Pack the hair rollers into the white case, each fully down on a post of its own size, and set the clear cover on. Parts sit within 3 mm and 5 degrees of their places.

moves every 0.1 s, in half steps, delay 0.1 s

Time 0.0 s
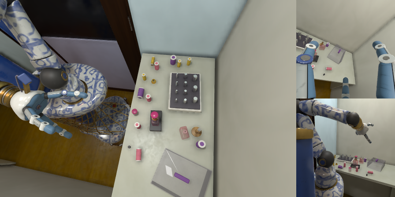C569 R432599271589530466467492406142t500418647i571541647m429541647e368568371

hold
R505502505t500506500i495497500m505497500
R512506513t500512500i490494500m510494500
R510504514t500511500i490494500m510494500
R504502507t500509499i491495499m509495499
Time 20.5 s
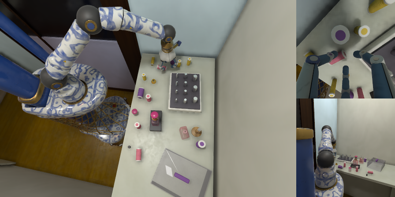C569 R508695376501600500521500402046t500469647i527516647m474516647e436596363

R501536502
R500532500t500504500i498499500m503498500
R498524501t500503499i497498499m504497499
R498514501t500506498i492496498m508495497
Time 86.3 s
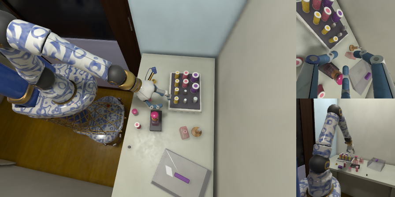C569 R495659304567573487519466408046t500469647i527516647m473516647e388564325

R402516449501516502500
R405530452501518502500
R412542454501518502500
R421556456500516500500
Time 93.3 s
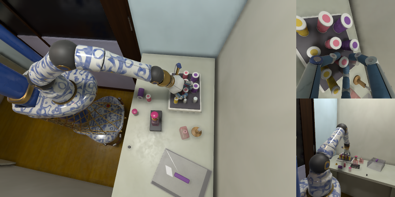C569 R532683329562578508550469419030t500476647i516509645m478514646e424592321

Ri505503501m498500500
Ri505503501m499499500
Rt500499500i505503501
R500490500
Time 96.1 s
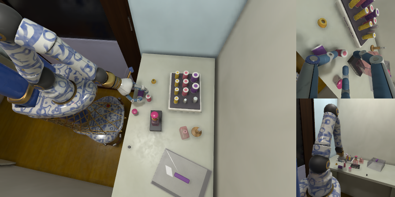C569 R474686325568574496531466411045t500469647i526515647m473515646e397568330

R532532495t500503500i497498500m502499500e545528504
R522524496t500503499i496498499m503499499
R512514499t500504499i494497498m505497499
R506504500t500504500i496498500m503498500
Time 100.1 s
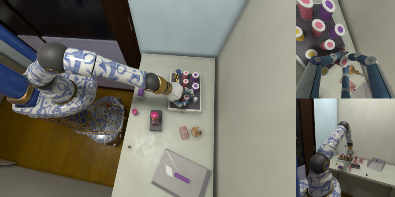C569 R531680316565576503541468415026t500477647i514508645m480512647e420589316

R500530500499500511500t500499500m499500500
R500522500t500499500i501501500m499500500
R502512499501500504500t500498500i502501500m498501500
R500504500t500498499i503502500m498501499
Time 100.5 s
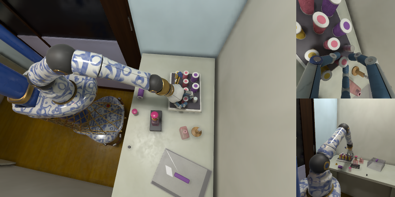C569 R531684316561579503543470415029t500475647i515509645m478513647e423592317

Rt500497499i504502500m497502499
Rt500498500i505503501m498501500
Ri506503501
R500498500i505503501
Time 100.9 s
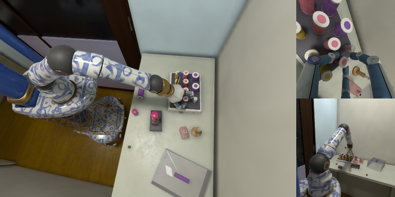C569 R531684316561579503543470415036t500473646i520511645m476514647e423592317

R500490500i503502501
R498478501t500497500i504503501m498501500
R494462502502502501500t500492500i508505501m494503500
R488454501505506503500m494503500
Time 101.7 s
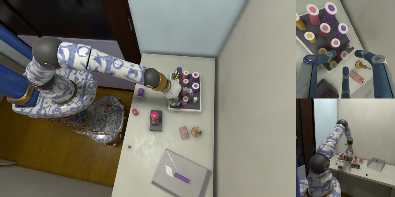C569 R522673317554584505527487405054t500465647i530518647m470517647e416583320

R434502510531546522500e474474511
R432508511530546525500
R432514511525546524500
R432518511522548525500
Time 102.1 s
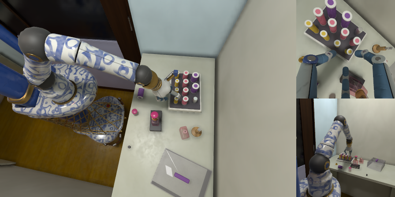C569 R505675320540591507488513401054t500465647i530518647m470517647e410578323

R432520511520550526500
R434524510517550524500
R435524512515552525500
R433526513511552526500
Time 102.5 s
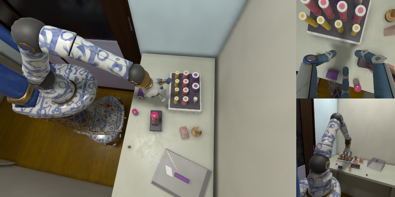C569 R491680322527596506453519414054t500465647i530518647m470517647e407575328

R433528513507550525500
R434530510505552524500
R434534510502552522500
R439536511502550520500
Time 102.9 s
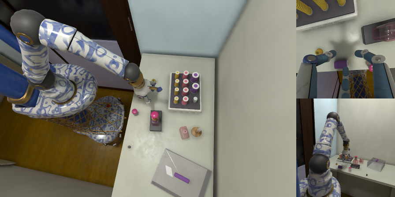C569 R476687324512599503421511440054t500465647i530518647m470517647e406574335

R446534509499542519500
R457530508496534516500
R473524506496522509500
R484518502499512504500
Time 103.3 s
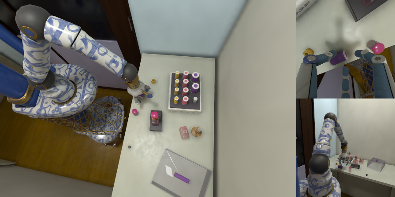C569 R466693326502600500407501462054t500465647i530518647m470517647e407575340

R494510500
R498504501
hold
hold
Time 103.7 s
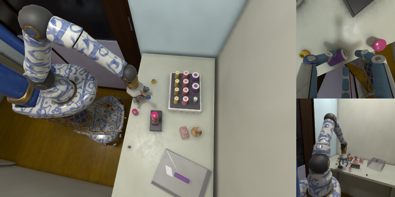C569 R465695326501600500407501464054t500465647i530518647m470517647e408576340

R502514499501500502500
R502528499
R502534499
R500530500t500503500i497498500m503498500
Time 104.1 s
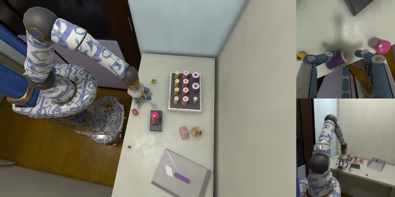C569 R466700326500600500407500464054t500465647i530518647m470517647e411578340

R500520500i497498499m503498499
R500512500t500506499i492496498m508496498
Rt500501500i499499500m501499500
Rt500504499i496497499m505497499
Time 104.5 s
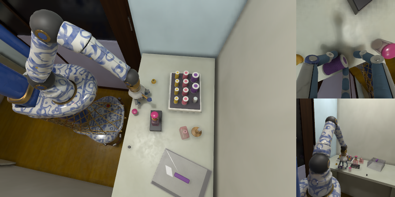C569 R466703326500600500407500464043t500469646i525515646m475515646e413580340

Rt500501501i500500501m500500501
Rt500504501i497499501m503498501
R500502500t500499501i497499501m499501501
Rt500498500i496498500
Rt500503499i499499499m502499499
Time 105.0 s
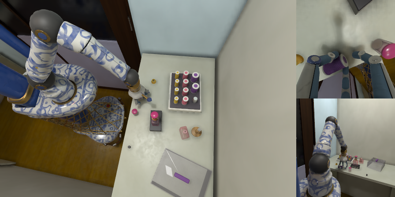C569 R466703326500600500407500464040t500471647i523513647m476514647e413580340

Rt500507498i496497498m507496498
Rt500508498i495497498m508495497
hold
Rm506493497
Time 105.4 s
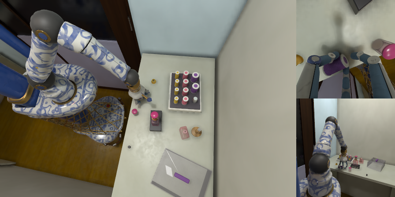C569 R466703326500600500407500464033t500473646i518510645m478515646e413580340

hold
Rm505493498
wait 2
R500488500e495494495
R502474499500498500500e486486494
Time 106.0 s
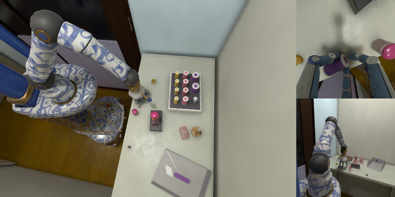C569 R466703326500600500407500464032t500473646i517510644m479515646e413580340

R518458497500488492500m504492498e479480491
R538446495500478484500e473476487
R554442493498468478500
R564444490497462474500
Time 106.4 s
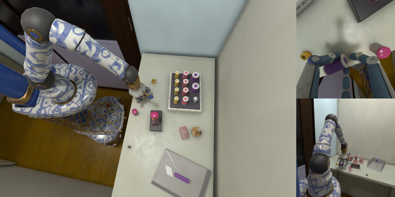C569 R473692325511599500414509450032t500473646i517510644m478514647e408575337

R568446491496460470500
R570450491493460469500
R570454491489460470500
R570458491485460469500
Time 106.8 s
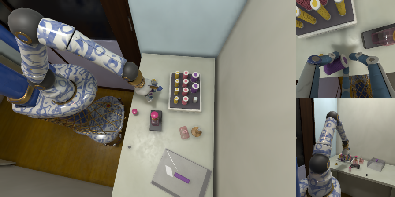C569 R487682323529596501433522429032t500473646i517510644m478514647e405573332

R568460491483462469500
R570460491481462468500
R571464493479464469500
R569466493475466470500
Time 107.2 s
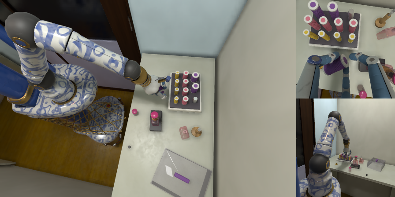C569 R503673322550587501463522410032t500473646i517510644m478514647e405573328

R568470491473466470500
R570472491471468471500
R570474491469470469500
R567478494467472470500
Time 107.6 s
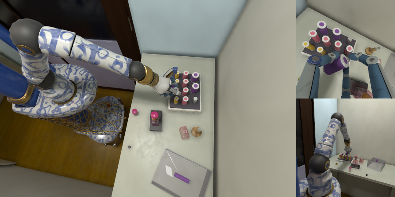C569 R519666320568574498490507401032t500473646i517510644m478514647e409577325

R569480493465474470500
R569484493463476471500
R567492494461478473500
R564500492462482475500
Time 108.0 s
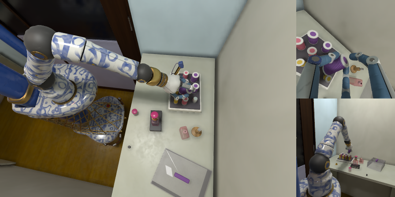C569 R535661318582557495508480402032t500473646i517510644m478514647e416583325

R557512494467486478500
R545522498472488481500e539546528
R527526499482494488500e530536525
R510524499492498494500e516522514
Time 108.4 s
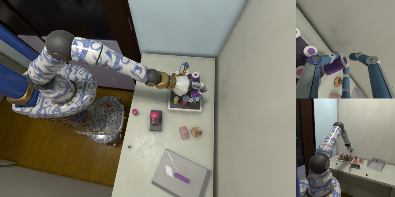C569 R547663317590543493514456411032t500473646i517510644m478514647e424592330

R501514498
R500506500
hold
hold
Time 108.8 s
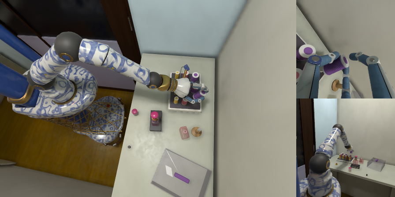C569 R548666317591541492513454412032t500473646i517510644m478514647e425593330

R498514501500500494500
R496528501499500490500
R496530501500500492500
R498524501
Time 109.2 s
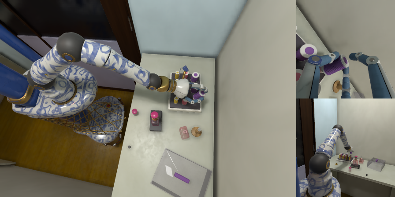C569 R547670317593537492511454412032t500473646i517510644m478514647e427596331

R500516500m505492497
R500512500
R494508500
R487508499
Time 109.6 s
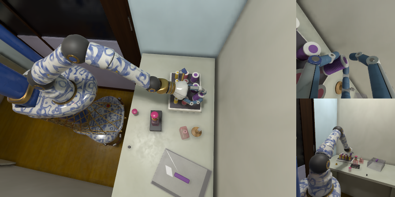C569 R547673317593536492511454412032t500473647i517510644m478514646e428597331

R485508500500500506500
R487510499501500512500
R491512498502500520500
R496512499503500526500
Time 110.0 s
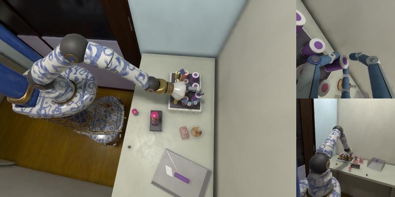C569 R544676317591542493513455412032t500473647i517510644m477514646e427596330

R500510500504500528500
R501510498502500529500
R504512499502500529500
R504512499502500529500
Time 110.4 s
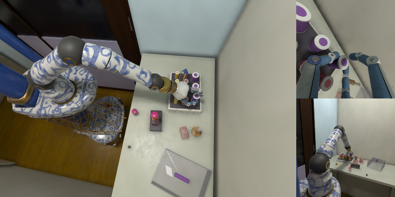C569 R544679317580560493522460411032t500473647i517510644m477514646e427596326

R504512499503500526500
R502512499503500524500t500504499m504494498
R502510499502500520500t500501500m501498500
R500510500502500514500t500499500m499500500
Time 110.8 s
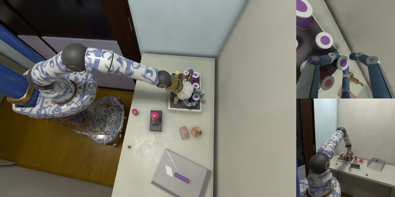C569 R545682317568574494529466410033t500473647i517510644m477514647e430601323

R500508500t500499500i501501500m499501500
R500508500t500498499i502501500m498501499
Rt500498499i503502500
Rt500496500i504502500m496501500
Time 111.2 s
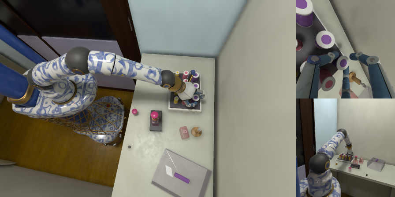C569 R545684317564576495531468410036t500471646i518510644m476515646e430602323

Rm497501500
Rt500496500
Rt500497500
R498498501t500497500
R495496504t500497501
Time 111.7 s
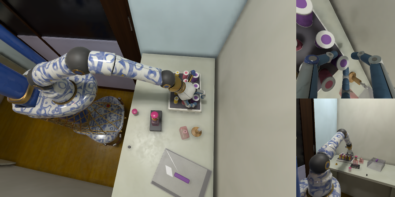C569 R545684316564577495530469410043t500468646i521512644m473516646e430602323

R491490505
R485486506
R477480508t500500501
R470478511t500501500i501501500
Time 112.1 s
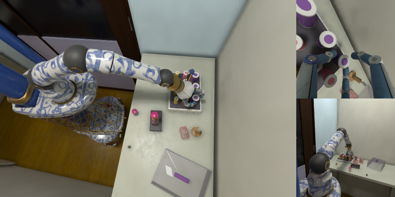C569 R542681318564576495531468410045t500465647i521512644m473516646e428598324

R463476515t500503499i504502501
R457476516i505503501m500499500
R449476518i504502502
R442478523i503502501
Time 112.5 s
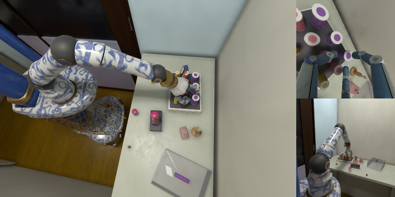C569 R532676321565576495531468410046t500468646i525515646m472516646e421588327

R439482526i502501501
R438484524
R438488524
R440490523
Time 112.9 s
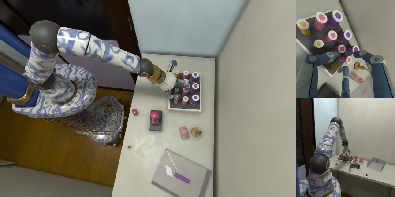C569 R520673326565576495530468410047t500468646i527516646m473516646e411578332

R444492522
R450496520
R457498518
R465498514
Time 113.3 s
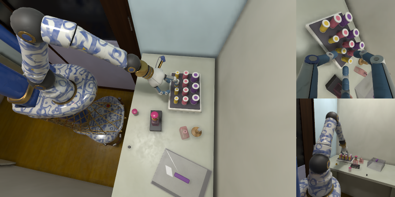C569 R508671331565576495531468410047t500468646i527516647m473516646e403572337

R476498509
R487500506
R494500502
R498500501
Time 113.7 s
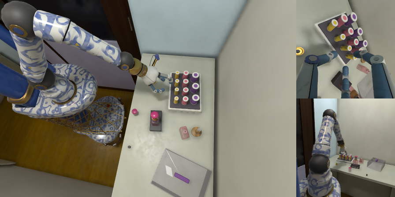C569 R503671333564576495531468410047t500468646i527516647m473516646e401571338

hold
hold
hold
B504498500
B512496500
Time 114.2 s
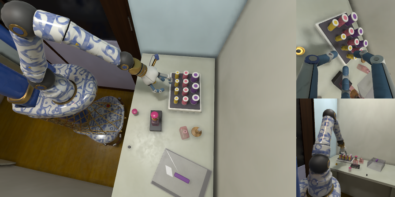C569 R503671332564576495531468410047t500468646i527516647m473516646e401571338

B520493500
B527491500
B533488500
B537487500
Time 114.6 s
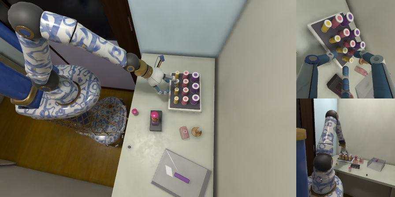C569 R512671329564576495531468410047t500468646i527516647m473516646e413571334

B540486500
B541485500
B539486500
B537487500
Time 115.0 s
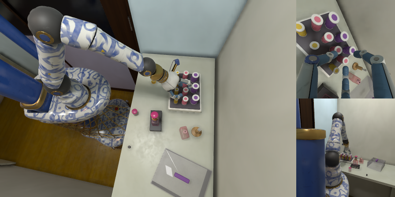C569 R530671322564576495531468410047t500468646i527516647m473516646e430571327

B533488500
B527490500
B520493500
B513496500
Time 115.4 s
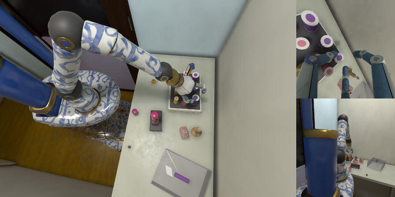C569 R543671317564576495531468410047t500468646i527516647m473516646e442571322

hold
hold
R498498499 B500500500
R497500490502504501500
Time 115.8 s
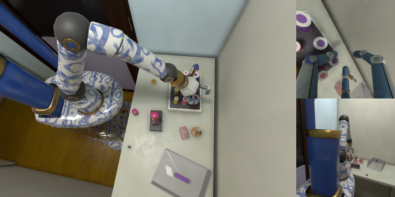C569 R545671316564576495531468410047t500468646i527516647m473516646e443571322

R494500479505510505500t500497500i503502500m497502500
R487500460510522507500t500491500i508505500m492505500
R483500440517532508500t500486500i512507500m488507500
R480500421520540511500t500483500i515508500m485509500
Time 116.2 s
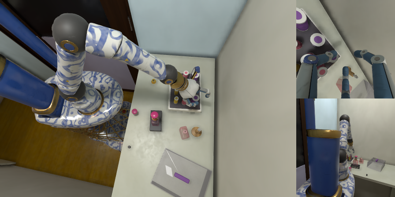C569 R543672310560579492521475405058t500462646i532519647m468519646e443570319

R475500410520546513500t500487500i512507500m488507500
R472500408518550514500
R474500408518552514500
R474502408516552512500
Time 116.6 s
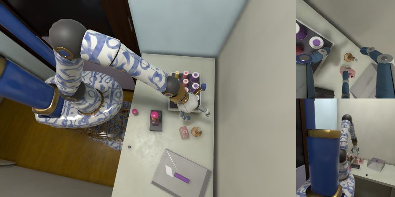C569 R537672288547587485483492402089t500447646i545526647m454526646e444570314

R474502408513552511500
R475500411510552512500
R476500413508552512500
R476502413507552510500
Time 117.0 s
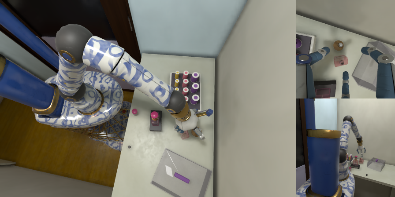C569 R532672270533592478451497413090t500447646i546526647m454527646e448574313

R476502413505552509500e531524485
R476502415503552510500
R476502415501552510500
R476502415499552511500
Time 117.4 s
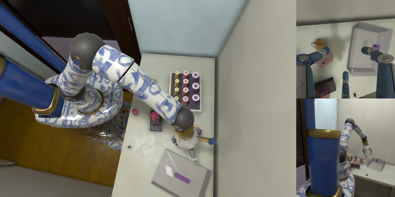C569 R525673249514595471418495443090t500447646i546526647m454527646e456580309

R477502417497550511500
R477502419495548512500
R481502424494546510500
R482502435494540508500
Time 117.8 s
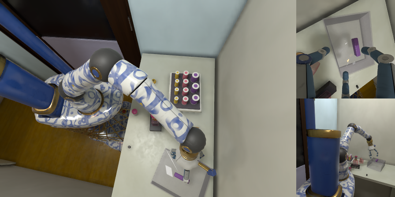C569 R520673233496595468405487473090t500447646i546526647m454527646e465591303

R485502448494530508500
R490500463495520505500
R494500479497512503500
R497500490498506501500
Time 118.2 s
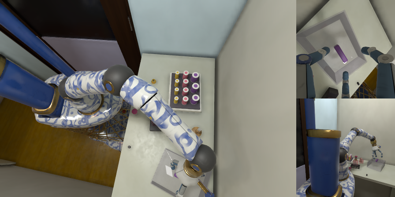C569 R517674222484593467402482495090t500447646i546526647m454527646e469598298

R499500496498502501500
hold
hold
R499514496
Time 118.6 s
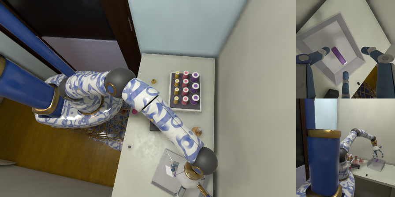C569 R517674222484593466402481496090t500447646i546526647m454527646e469599298

R497528490
R497534488
R495532489t500503500i498499500m503498500
R498522492i496498500m504498500
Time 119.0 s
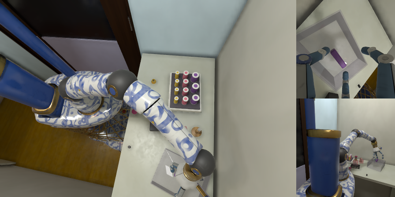C569 R516679220484593466402481496090t500447646i546526647m454526646e471601296

R499512496t500507500i491495500m509495500
R499506498t500504500i497498500m503498500
Rt500508500i494497500m506496500
R502500499t500500501i496497500m500500501
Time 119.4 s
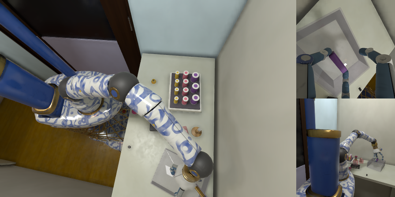C569 R516682219484593466402481496077t500453646i540523647m460523646e471602296

Rt500499500i496497500
Ri496497500
Ri495497500m500499500
R500498500t500503500i497498499m504497499
